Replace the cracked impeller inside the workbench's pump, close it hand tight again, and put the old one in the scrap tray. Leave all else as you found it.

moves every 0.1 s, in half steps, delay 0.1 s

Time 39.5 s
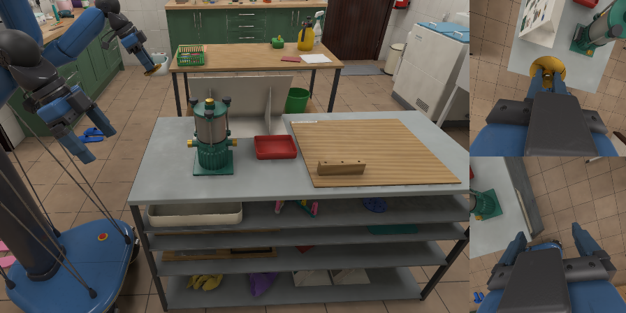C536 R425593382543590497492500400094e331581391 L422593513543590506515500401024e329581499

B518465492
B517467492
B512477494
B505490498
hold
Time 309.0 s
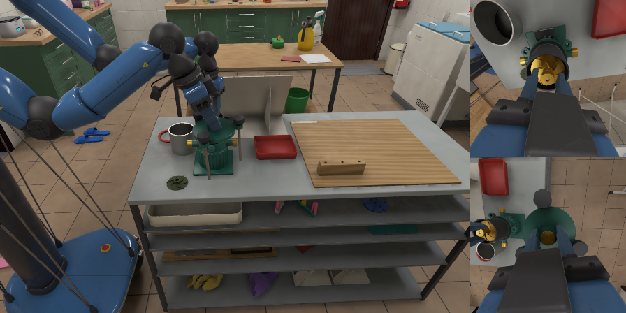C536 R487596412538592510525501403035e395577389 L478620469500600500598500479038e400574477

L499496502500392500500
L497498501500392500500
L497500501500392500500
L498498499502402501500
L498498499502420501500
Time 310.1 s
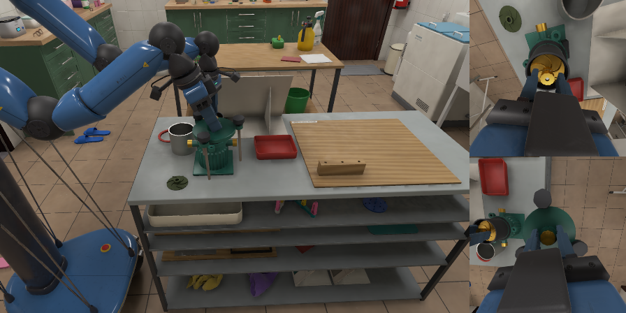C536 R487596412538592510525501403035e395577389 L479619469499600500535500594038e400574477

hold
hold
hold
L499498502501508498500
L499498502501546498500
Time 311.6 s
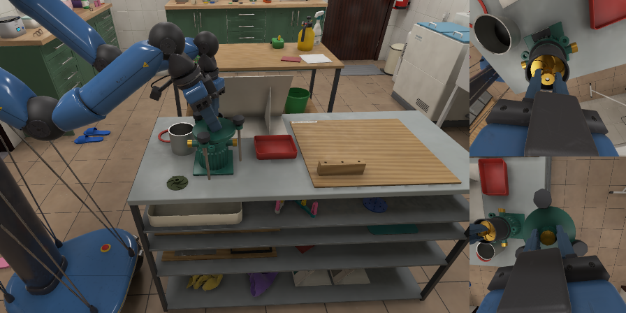C536 R487596412538592510525501403035e395577389 L479619469500600500582500443027e400574477

L499498502500610500500
L499498502500610500500
L499498502498608499500
L499498502498608499500
L499498502500610500500
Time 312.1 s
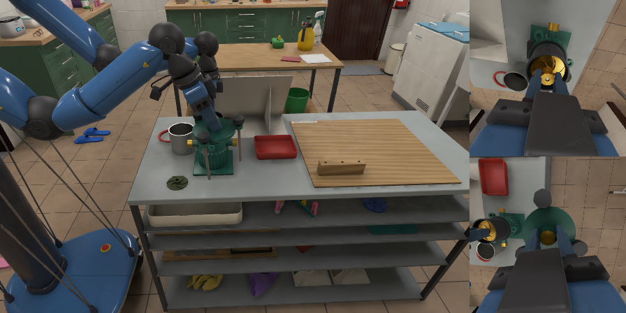C536 R487596412538592510525501403035e395577389 L479620469500600500493500400027e400574477

L499498502500610500500
L499498502498610499500
L499498502500610500500
L499498502500608500500
L499498502500608500500
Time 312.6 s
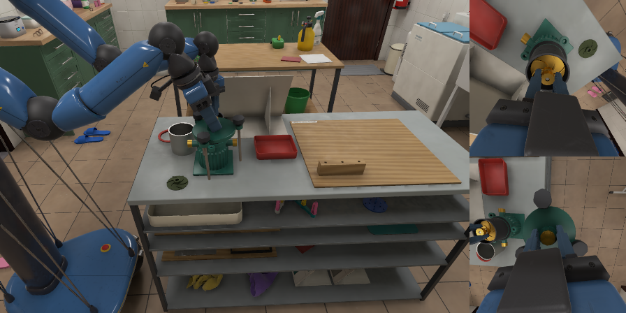C536 R487596412538592510525501403035e395577389 L479620469500600500410500457027e400574477

L499498502500610500500
L499498502500610500500
L499498502500608500500
L499498502500608500500
L499498502500608500500
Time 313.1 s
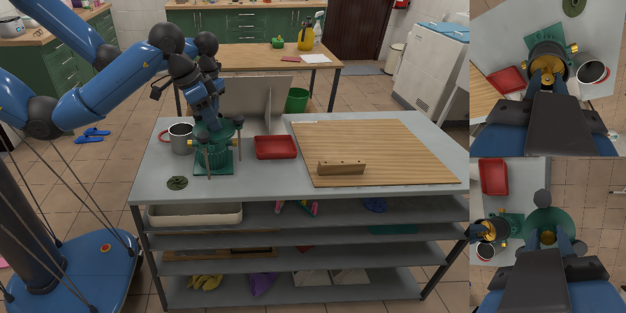C536 R487596412538592510525501403035e395577389 L478620469500600500417500556027e400574477

L499498502500598500500
L499498502500580500500
L499498502500546500500
L499498502500516500500
hold
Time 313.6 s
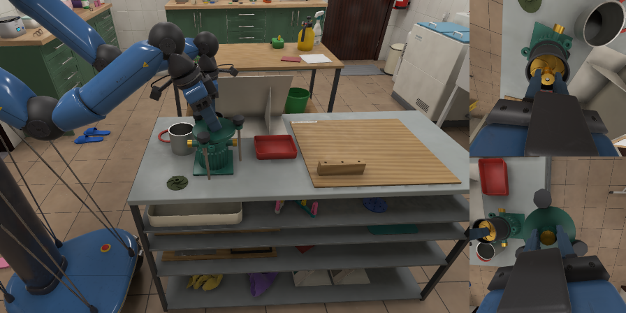C536 R487596412538592510525501403035e395577389 L478620469500600500481500598027e400574477

hold
L499498502500498500514
L499498502500498500511
hold
hold
L498500499500474500500
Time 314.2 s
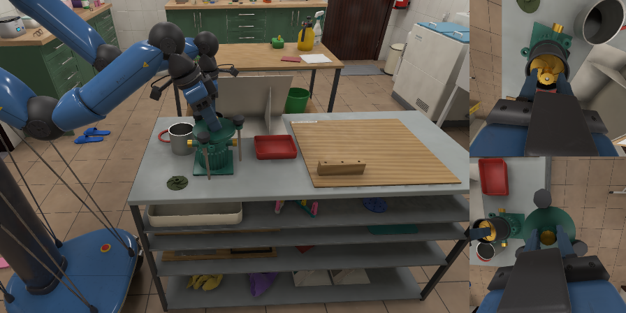C536 R487596412538592510525501403035e395577389 L479620469500600500482500598041e400574477

L497498498500430500500
L497498498500402500500
L498498499500394500500
L498498499500390500500
L499498502500390500500
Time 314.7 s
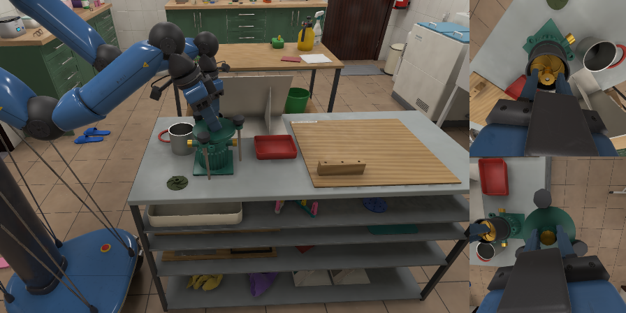C536 R487596412538592510525501403035e395577389 L479620469500600500426500567038e400574477

L497500501500392500500
L497498501500392500500
L498498499500390500500
L498498499500390500500
L498498499500392500500
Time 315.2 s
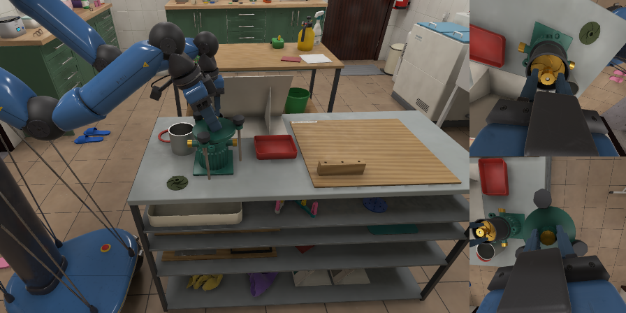C536 R487596412538592510525501403035e395577389 L479620469500600500405500469038e400574477

L499498502500392500500
L499498502500390500500
L497498501500390500500
L498498499500392500500
L498500499500392500500
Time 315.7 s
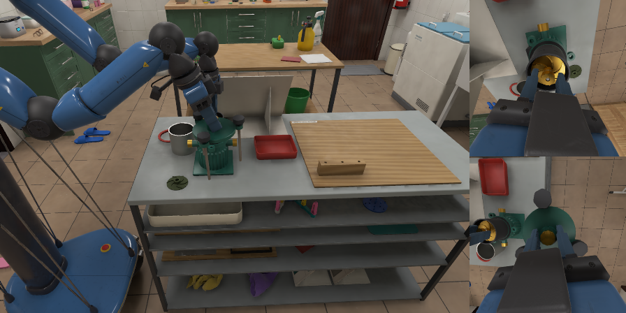C536 R487596412538592510525501403035e395577389 L479620469500600500469500405038e400574477

L498498499500390500500
L497498501500390500500
L499498502500392500500
L499498502500392500500
L498498499500390500500
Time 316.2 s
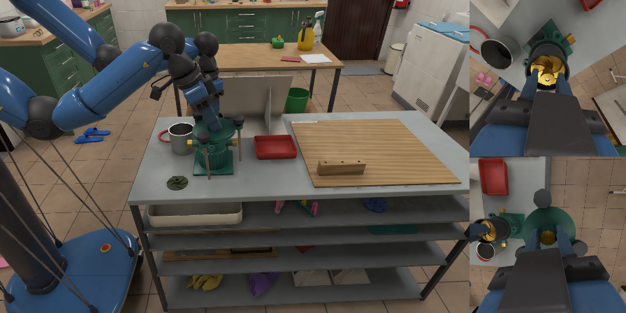C536 R487596412538592510525501403035e395577389 L479620469500600500574500433038e400574477

L498498499500390500500
L497498501500392500500
L497498501500392500500
L497500501500390500500
L498498499501390498500
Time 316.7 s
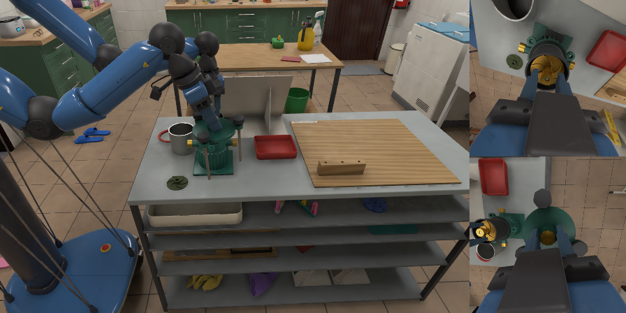C536 R487596412538592510525501403035e395577389 L479620469500600500595500530038e400574477

L498498499501398498500
L498498499500410500500
L497498501500436500500
L499498502500472500500
L497498501500494500500
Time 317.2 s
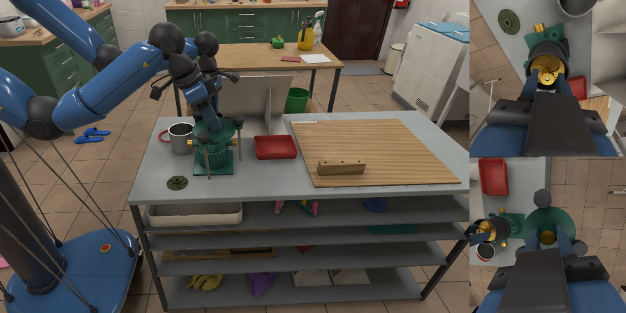C536 R487596412538592510525501403035e395577389 L479620469500600500538500593038e400574477

L498498499
L498500499500500500462
hold
hold
hold
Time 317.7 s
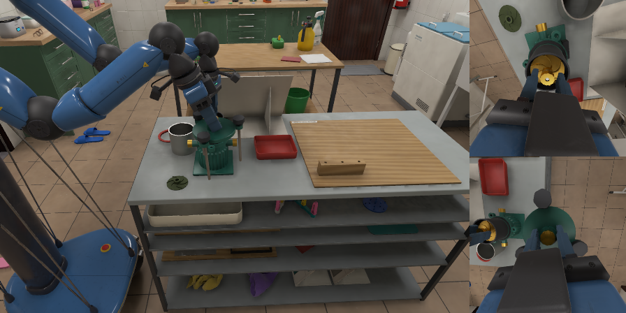C536 R487596412538592510525501403035e395577389 L479620469500600500535500594034e400574477

hold
hold
L499498502500526500500
L499498502500570500500
L499498502500598500500
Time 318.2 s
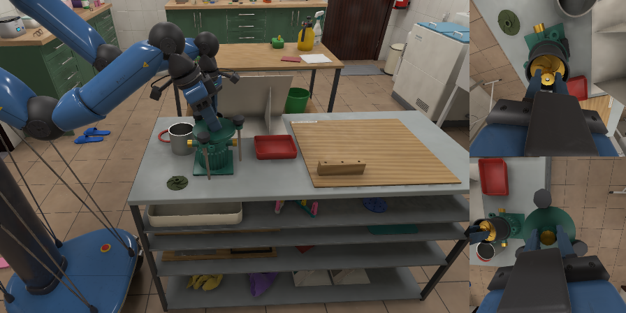C536 R487596412538592510525501403035e395577389 L479620469500600500549500587027e400574477

L499498502500608500500
L499498502500610500500
L499498502498610499500
L499498502498608499500
L499498502500608500500
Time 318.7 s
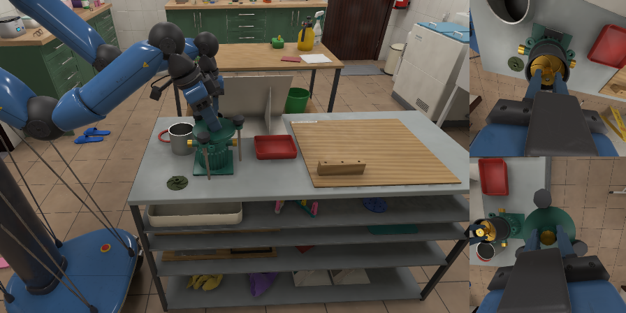C536 R487596412538592510525501403035e395577389 L478620469500600500600500503027e400574477

L499498502500610500500
L499498502500610500500
L499498502500608500500
L499498502500608500500
L499498502498610499500
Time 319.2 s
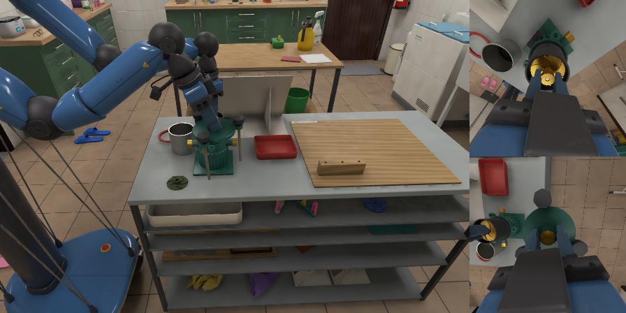C536 R487596412538592510525501403035e395577389 L478620469500600500553500415027e400574477

L499498502498610499500
L499498502500608500500
L500498500500608500500
L500498500498610499500
L499498502498610499500
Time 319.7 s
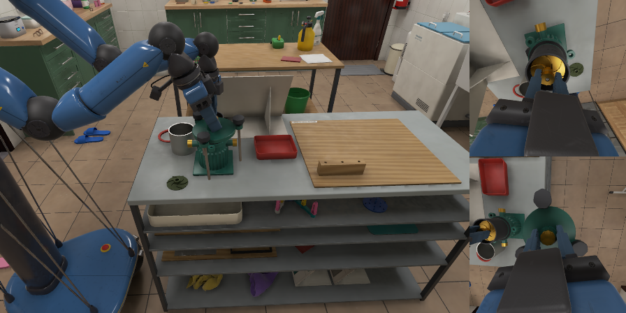C536 R487596412538592510525501403035e395577389 L478620469500600500463500407027e400574477

L499498502500610500500
L499498502500610500500
L499498502500608500500
L499498502500608500500
L499498502500610500500
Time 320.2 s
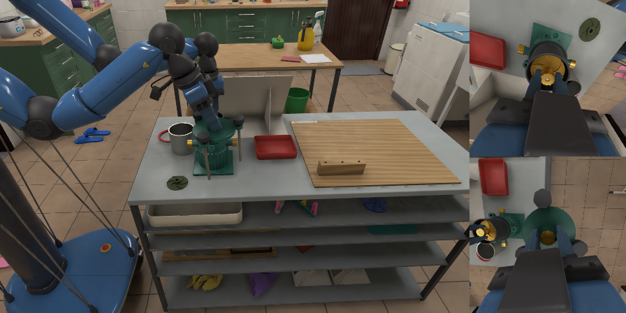C536 R487596412538592510525501403035e395577389 L478620469500600500400500496027e400574477

L500498500500610500500
L497498501500608500500
L497498501500608500500
L497498501500602500500
L499498502500592500500
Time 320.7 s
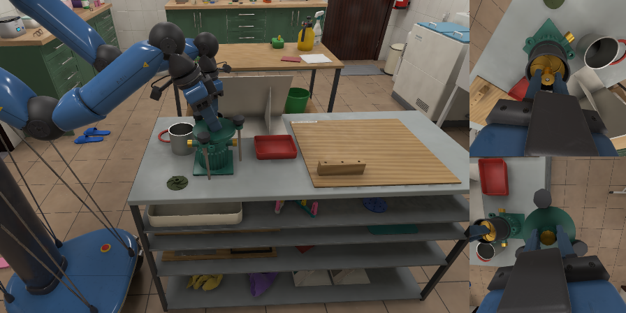C536 R487596412538592510525501403035e395577389 L479620469500600500446500584027e400574477

L499498502499564502500
L499498502500530500500
L499498502500508500500
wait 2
L497498501500498500515
L497498501500498500511
hold
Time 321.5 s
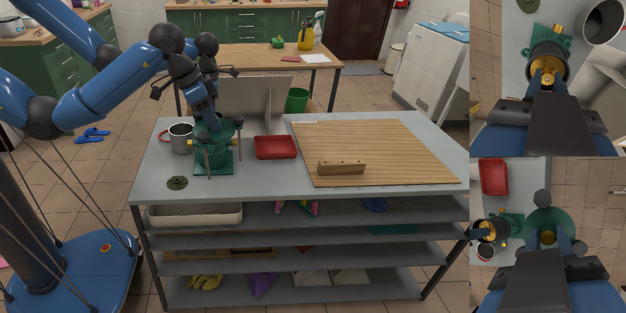C536 R487596412538592510525501403035e395577389 L479620469500600500482500598027e400574477

hold
hold
hold
L500498500500476500500
L500498500500432500500
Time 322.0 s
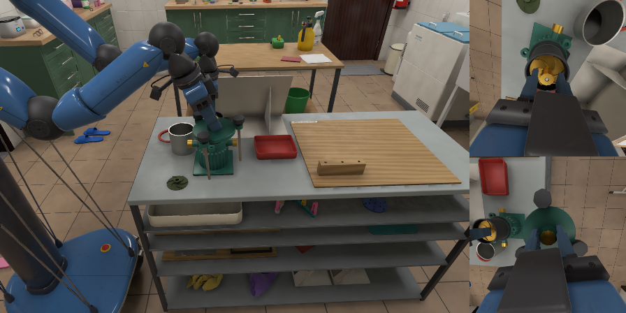C536 R487596412538592510525501403035e395577389 L478620469500600500481500598038e400574477

L498498499500400500500
L498498499500392500500
L497498501500392500500
L497498501500390500500
L498498499500390500500
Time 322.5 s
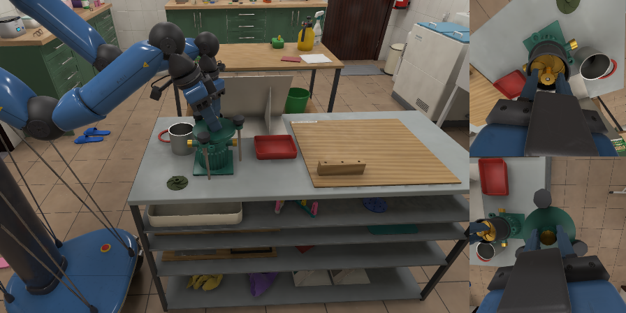C536 R487596412538592510525501403035e395577389 L479620469500600500413500550038e400574477

L498498499502392501500
L498498499502392501500
L498498499500390500500
L497498501500390500500
L499498502500392500500
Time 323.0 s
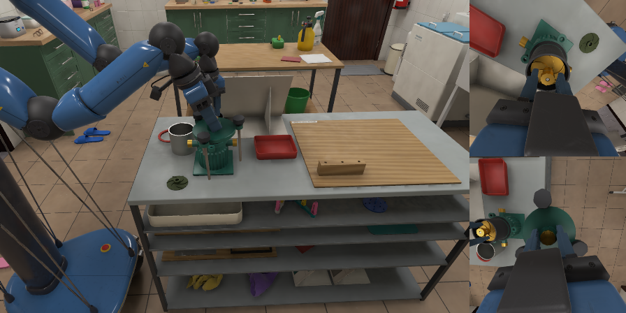C536 R487596412538592510525501403035e395577389 L479620469500600500414500449038e400574477

L499498502500392500500
L497498501500392500500
L498500499500390500500
L498498499500390500500
L498498499500392500500
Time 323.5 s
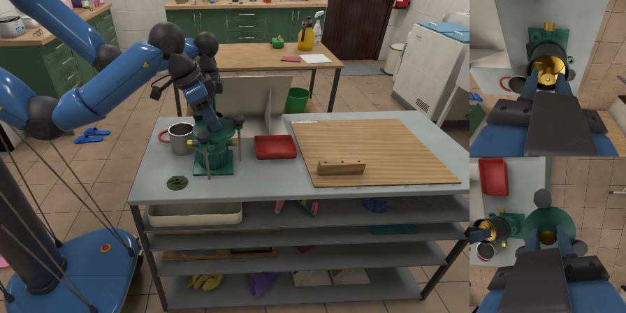C536 R487596412538592510525501403035e395577389 L479620469500600500500500400038e400574477

L497498501500392500500
L497498501500390500500
L499498502500390500500
L500498500500392500500
L498498499500392500500
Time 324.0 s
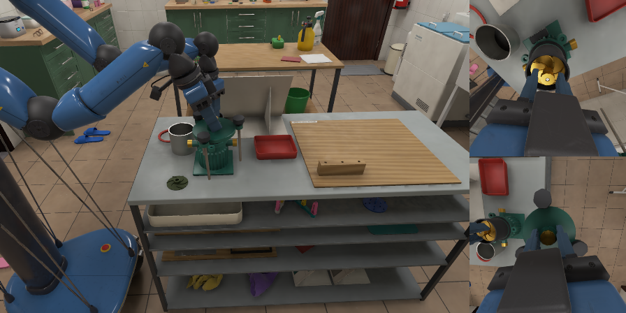C536 R487596412538592510525501403035e395577389 L479620469500600500587500450038e400574477

L498498499500390500500
L497498501500390500500
L497498501500392500500
L497500501500392500500
L498500499500398500500
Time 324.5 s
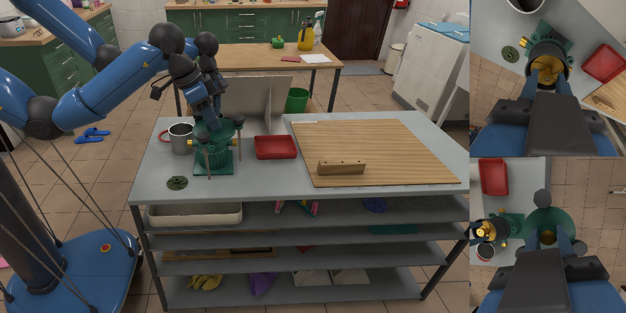C536 R487596412538592510525501403035e395577389 L479620469500600500587500550038e400574477

L498498499500410500500
L498498499500436500500
L499498502500470500500
hold
hold
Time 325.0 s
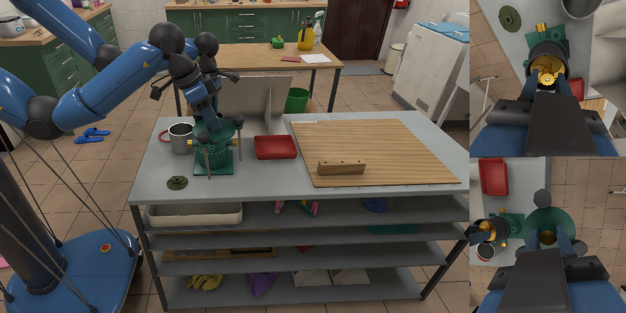C536 R487596412538592510525501403035e395577389 L479620469500600500535500594038e400574477

L498498499500500500462
hold
hold
hold
L497498501
hold
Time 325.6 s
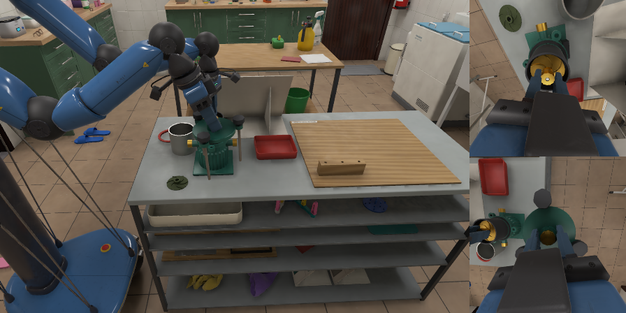C536 R487596412538592510525501403035e395577389 L479620469500600500535500594027e400574477

L497498501500526500500
L497498501500570500500
L497498501500598500500
L497498501500608500500
L499498502500610500500
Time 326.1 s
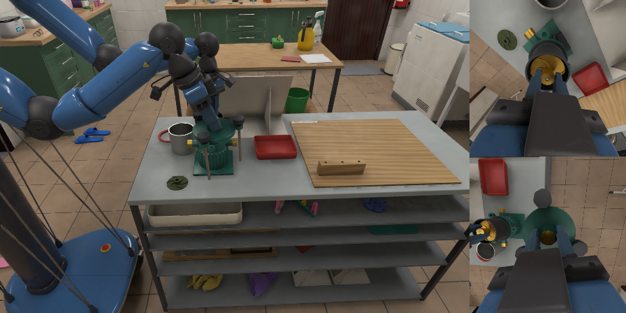C536 R487596412538592510525501403035e395577389 L479620469500600500579500561027e400574477

L499498502500610500500
L499498502498608499500
L499498502498608499500
L499498502500610500500
L499498502501610498500
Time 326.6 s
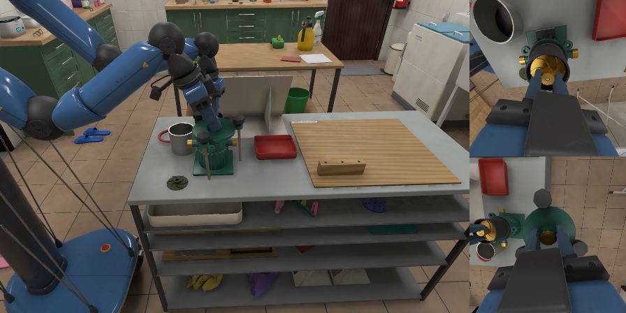C536 R487596412538592510525501403035e395577389 L478620469500600500593500462027e400574477

L499498502498608499500
L499498502498608499500
L499498502498610499500
L499498502499610497500
L500498500499610497500
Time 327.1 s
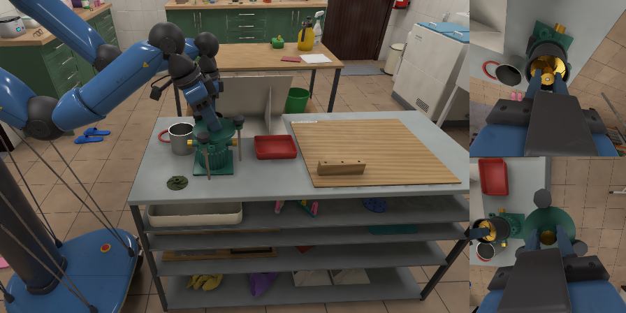C536 R487596412538592510525501403035e395577389 L478620469500600500514500401027e400574477

L500498500498610499500
L500498500500608500500
L500498500500608500500
L500498500498610499500
L500498500498610499500
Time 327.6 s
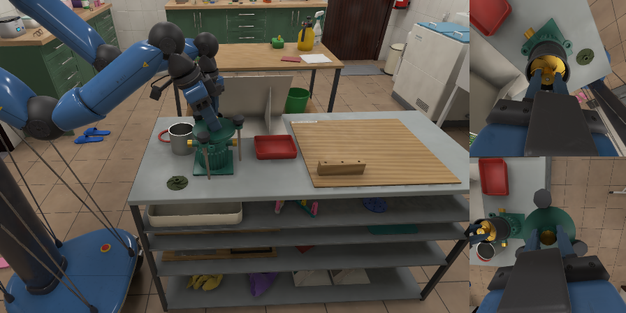C536 R487596412538592510525501403035e395577389 L478620469500600500421500438027e400574477

L500498500500608500500
L500498500500608500500
L498498499500610500500
L498498499500610500500
L498498499500610500500
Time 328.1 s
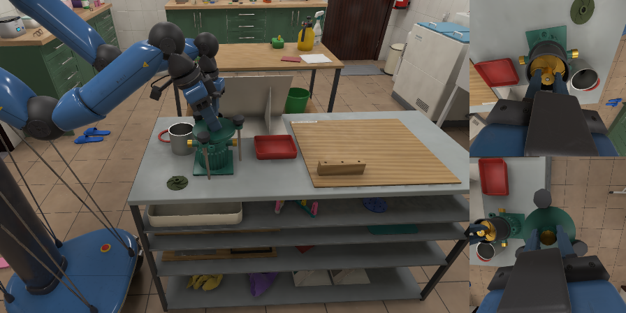C536 R487596412538592510525501403035e395577389 L479620469500600500407500537027e400574477

L498498499500610500500
L497498501500602500500
L497498501500590500500
L497498501500564500500
L497498501500530500500
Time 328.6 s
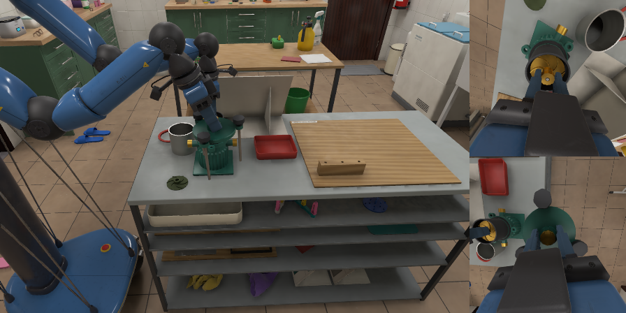C536 R487596412538592510525501403035e395577389 L479620469500600500475500597027e400574477

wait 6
L496498502
hold
hold
L496498502500500500515
L496498502500500500511
hold
hold
